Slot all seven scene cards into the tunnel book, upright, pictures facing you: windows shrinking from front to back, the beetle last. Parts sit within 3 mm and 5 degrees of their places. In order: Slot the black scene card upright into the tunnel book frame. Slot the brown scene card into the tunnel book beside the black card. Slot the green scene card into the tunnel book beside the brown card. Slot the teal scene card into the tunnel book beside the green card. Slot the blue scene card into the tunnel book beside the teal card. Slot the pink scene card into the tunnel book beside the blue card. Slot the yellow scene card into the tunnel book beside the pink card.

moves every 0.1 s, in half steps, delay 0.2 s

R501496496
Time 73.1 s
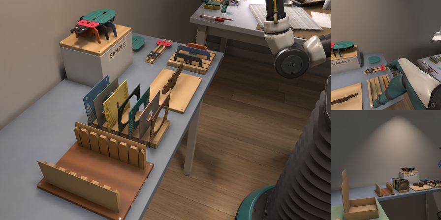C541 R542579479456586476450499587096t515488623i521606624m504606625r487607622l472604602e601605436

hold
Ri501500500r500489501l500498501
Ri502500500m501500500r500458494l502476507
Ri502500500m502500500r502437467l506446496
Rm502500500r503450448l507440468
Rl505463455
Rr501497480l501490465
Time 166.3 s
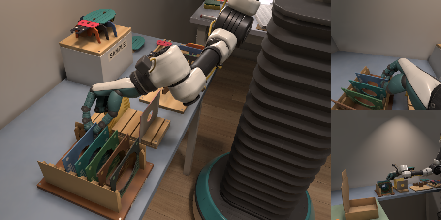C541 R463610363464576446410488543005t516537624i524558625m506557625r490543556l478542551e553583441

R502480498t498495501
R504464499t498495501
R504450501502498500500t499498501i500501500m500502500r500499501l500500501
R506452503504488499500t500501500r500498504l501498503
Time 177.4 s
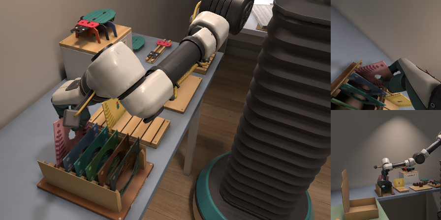C541 R455607360497599516409490540000t512542623i523548624m506554625r490543556l478541551e535554400

R504518502
hold
hold
R504506501t502507498i499498499m500496498
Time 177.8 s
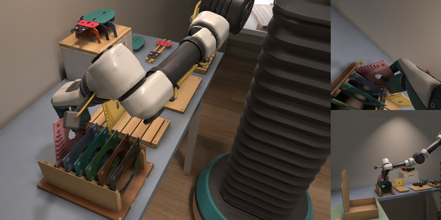C541 R455607360497599516409491540000t512542623i523548624m506554625r490543556l478541551e535553400

R504496501t501500500i500500501m500499500
R502494500t500498500i500502500m500502500
Rt500496500i501506501m500504500
Rt502493500i501510500m500507500r500499502l500499501
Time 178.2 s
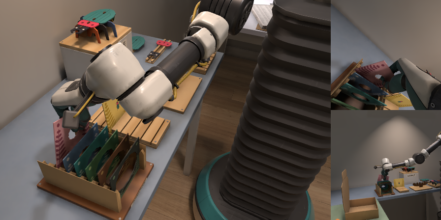C541 R455607360498599516409491540000t511540623i523551626m506555625r490543556l478541551e535554400

R506494503500500502500t503492500i501514499r500498504l500498505
R506492503496500503500t503495501i501511499r500499503
R503488504490498503500i500505499r500499506
R503484506484498502500l501500502
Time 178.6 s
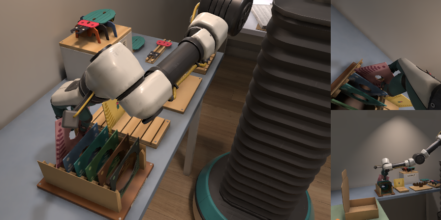C541 R455607360497599515409491540015t514531623i524562625m506562625r490541559l478539555e536555401

R503480510477496503500i500499500m501500500r500499505
R503478510475496505500r500500502l500500502
R503478510475496505500r500500502l500500502
R505478509475496505500
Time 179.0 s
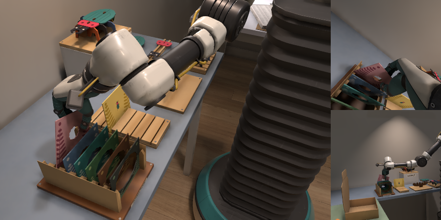C541 R455604361494600501408494539016t514531624i524562625m506562625r490540565l479539557e537563409

R503478508475496505500l500500502
R503478508475496505500
R503480508477498505500
R505482507481498504500l501500500
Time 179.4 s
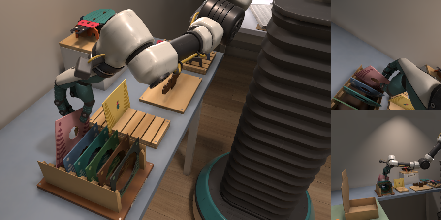C541 R455600362491598483407498537016t514531624i524562625m507562625r490541566l478539559e537569419

R505486505486498502500
R504490502492498501500
hold
hold
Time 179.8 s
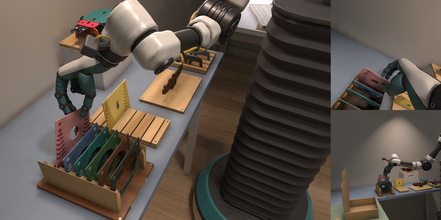C541 R456598362490596472407500536016t514531624i524562625m507562625r490541566l479539559e537572425

R502496500
hold
Rt501504500i500496500m500495500
hold
Rt500504500i500496500m500495500
Rt500504500i500495500m500495500
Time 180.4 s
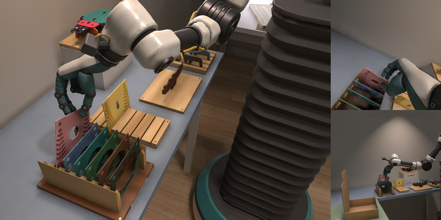C541 R456598362490595472407500536011t515533624i524560625m507559625r490541566l479539559e537572425

Rt500504500m500495500
Rt500504500i500495500m500495500
Rt500504500i500495500
Rt500503499i499499500m499498499
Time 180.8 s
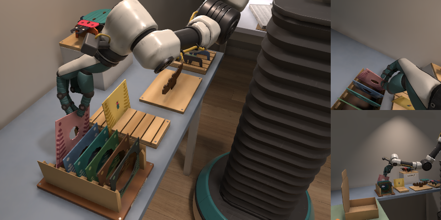C541 R456598362490596472407500536001t515538624i524555625m507553626r490541566l479539559e537572425

Rt501510496i498497498m499495497r500500497l500500498
Rt502516493i498495496m499492495
R502494500i499494497r500500497l500500497
R502490500502500500500i499493497m499492496r500500497
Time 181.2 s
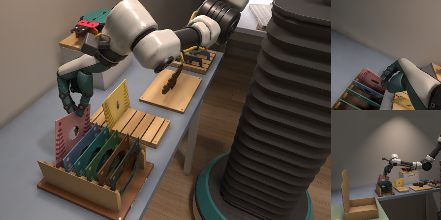C541 R456598362490596472407500536000t515539624i523553625m506552625r490541565l479539558e537572425

R502482496508500501500l501501498
R501476490514502500500r500500497l501501498
R498472484520502499500r500500497l500501498
R496468481527502497500
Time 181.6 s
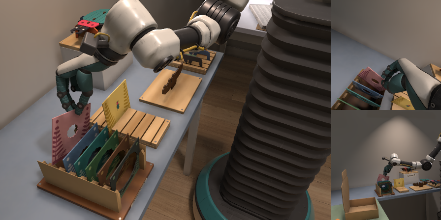C541 R455596362490596474407499536000t515540623i524553625m506552625r490540562l479540556e537571423

R497468477531502496500t501514495r499501497l500500498
R497468475531504496500
R499472478527502497500l500501498
R500478484520502499500
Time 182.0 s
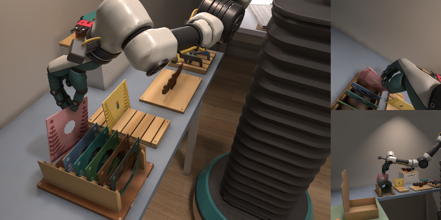C541 R454590358492600495407494537000t515540623i524553625m506552625r490541558l479541553e535560407

R501486490512500500500r500501499
hold
hold
hold
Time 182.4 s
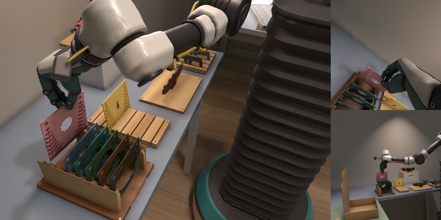C541 R454587355493599508407491537000t515540624i524553625m506552625r490542557l478542551e535554401

R502496502500500500500
R502496500502500498500
R502496500502498496500
R502496500502496496500
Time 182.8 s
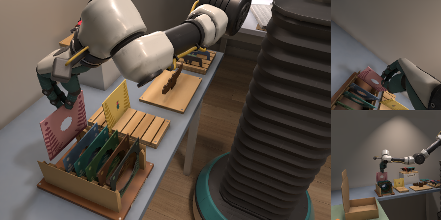C541 R454587355494599508407491537000t515540624i524553625m506552625r490542556l478542551e535554401

R500500502502496496500
R500504502502496496500
R502516500502496496500
R502524500
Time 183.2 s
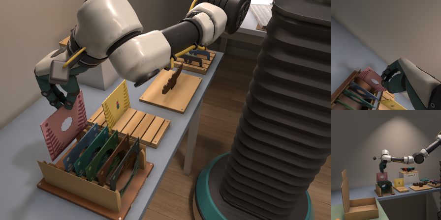C541 R453588355496599510406493534000t515540624i524553625m506552625r490542556l478542551e534553400

R504530501500498498500
R504532501t500515495m500492496r500501499
R504540502
R502548502
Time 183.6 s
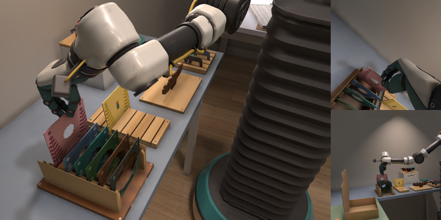C541 R453595355498599511406495532000t515540624i524553625m506552625r490542556l478542551e534553400

R502552502
R504548501
R504534501
R504522501
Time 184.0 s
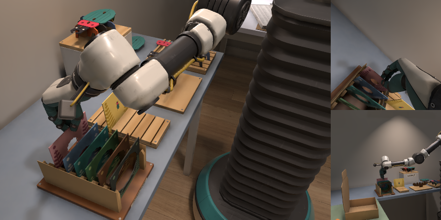C541 R453605355498599511406495532000t515540624i524553625m507552625r490543556l478542551e535553400

hold
hold
hold
R502500502t500511496i499495499m499493497
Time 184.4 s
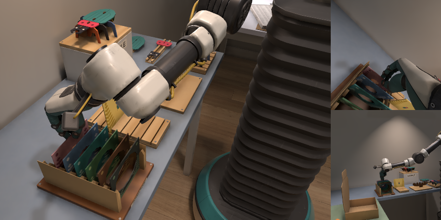C541 R453608355498599511406494532000t515540624i524553625m507552625r490543556l478542551e535553400

R500500502t500504499i500498500m500498499
Rt500499500i500501500m500501500
Rt500497500i500503500m500503500
R502500502t500495500i500506500m500505500
Rt500495500i500506500m500508500r500498504l500499501
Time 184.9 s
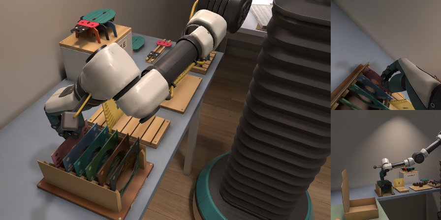C541 R453609355498599511406494532000t515538624i524554625m507553625r490543556l478542551e534552399

Ri500504500m499506500r500499504l501498505
Rt500499500m499503500r500498507l500499504
Rl500499503
R504492502r500500504l500500502
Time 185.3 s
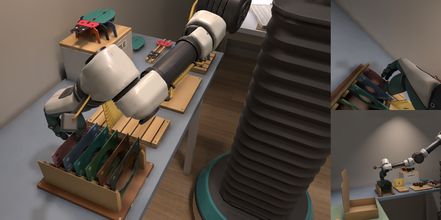C541 R453609355498599511406495532012t515533624i524560625m507560625r490541559l479540554e534553400

Rr500500502
R504494502r500500502l500500502
Rr500500502
Rl500500502
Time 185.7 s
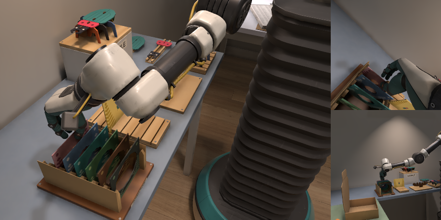C541 R453609356498599511406495532011t515534624i524560625m506560625r490540564l478540557e535553400

Rl501500501
R504490502l501500501
R504478502
R504464502
